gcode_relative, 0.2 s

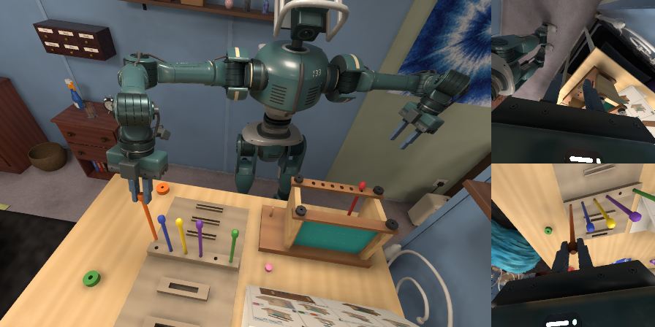R 521 -469 279, 24 -9 -97, 25 97 -3, 17. L 334 324 294, 2 -20 -98, 99 11 -1, 39. Base. Camera 869 -304 719, -71 15 -69, 12 99 9

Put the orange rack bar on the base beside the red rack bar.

T1 G91 G1 X-11.4 Y29.1 Z28.5 A-2.9 B1.1 C0.0 S0.0
